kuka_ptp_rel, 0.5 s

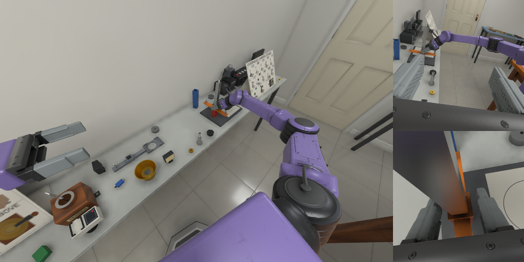R joints 67 64 104 63 96 42 -42, 685 -493 101, 70 20 -68, 28 -96 0, 52. L joints 149 81 42 128 15 -47 117, 410 114 417, 12 -99 -7, -99 -13 9, 94. Torso joints 736. Base. Camera 119 -37 659, 58 -31 -75, -48 -88 0

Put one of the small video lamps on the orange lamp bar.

R: PTP_REL {A1 2.60, A2 13.15, A3 -1.80, A4 19.88, A5 -7.04, A6 0.43, A7 12.84}
R: GRIP(78.3)
L: PTP_REL {A1 -0.15, A2 -0.10, A3 0.01, A4 -0.21, A5 0.21, A6 -0.15, A7 -0.15}
